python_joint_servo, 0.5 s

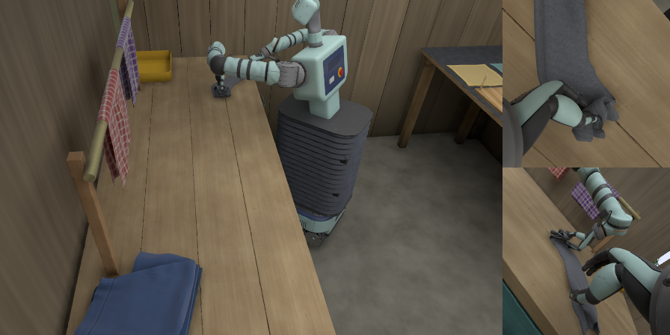R joints 66 63 -59 129 51 -40 49, 473 -34 863, 23 36 -91, 50 76 42, 40, tips 13 13 104, 18 66 105, 4 66 105. L joints 97 46 -84 81 136 -118 49, 505 178 831, -58 58 -57, -40 41 82, 0, tips 13 -29 105, 18 -42 105, 3 -40 104. Torso joints 150. Base. Camera -612 1652 1893, 40 -64 -66, -83 -55 4
right.servo_j([1.145, 1.098, -1.035, 2.249, 0.887, -0.702, 0.860])
right.gripper.move(0.040)
right.move_thumb(0.013, 0.013, 0.104)
right.move_index(0.018, 0.066, 0.105)
right.move_middle(0.004, 0.066, 0.105)
left.servo_j([1.698, 0.809, -1.470, 1.422, 2.381, -2.053, 0.862])
left.gripper.move(0.000)
left.move_thumb(0.013, -0.029, 0.105)
left.move_index(0.018, -0.042, 0.105)
left.move_middle(0.003, -0.040, 0.104)
torso.move(0.150)
base.move(0.000, 0.000, 0.000)

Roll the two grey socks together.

right.gripper.move(0.041)
right.move_thumb(0.013, 0.012, 0.105)
right.move_middle(0.004, 0.066, 0.106)
left.servo_j([1.704, 0.771, -1.470, 1.367, 2.385, -2.061, 0.850])
left.move_thumb(0.018, -0.069, 0.082)
left.move_index(0.015, -0.017, 0.090)
left.move_middle(0.004, -0.029, 0.097)
